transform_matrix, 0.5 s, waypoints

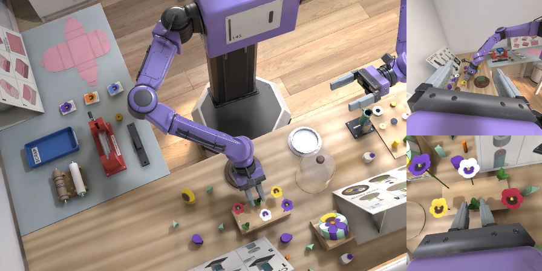R 634 -182 859, 62 6 -78, 10 -99 0, 27. L 500 137 1140, 6 -100 -7, -94 -4 -34, 94. Base. Camera 1009 -376 2332, -41 6 -91, 32 94 -8
right matrix: 0.780 0.105 0.616 0.634 0.084 -0.995 0.063 -0.182 0.620 0.002 -0.785 0.859; gripper: 0.027
left matrix: -0.334 -0.940 0.065 0.500 -0.088 -0.037 -0.995 0.137 0.938 -0.338 -0.070 1.140; gripper: 0.094
base: 0.000 0.000 0.000

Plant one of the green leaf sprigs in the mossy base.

right matrix: 0.780 0.105 0.616 0.634 0.084 -0.994 0.063 -0.182 0.620 0.002 -0.785 0.886; gripper: 0.023
left matrix: -0.334 -0.940 0.065 0.500 -0.088 -0.037 -0.995 0.137 0.938 -0.339 -0.070 1.141
